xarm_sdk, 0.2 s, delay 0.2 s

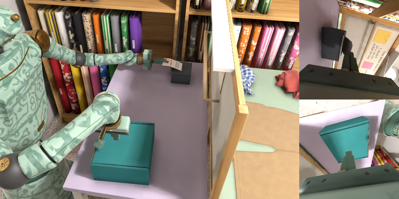R 561 -141 229, -2 30 -95, -100 -5 0, 0. L 649 551 103, 100 1 -1, 1 0 100, 0. Base. Camera 776 -724 944, -12 74 -66, 99 17 0
right.set_servo_cartesian([560.9, -140.9, 228.6, -180.0, 17.5, -86.9])
right.set_gripper_position(0)
left.set_servo_cartesian([648.6, 551.3, 102.8, 90.6, -0.1, 90.7])
left.set_gripper_position(3)
base.move(0.0, 0.0, 0.0)

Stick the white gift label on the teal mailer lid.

right.set_servo_cartesian([560.8, -141.0, 228.6, -180.0, 17.5, -86.9])
left.set_servo_cartesian([646.3, 550.9, 106.6, 90.4, -0.1, 90.7])
left.set_gripper_position(13)
base.move(0.0, 0.3, 0.0)
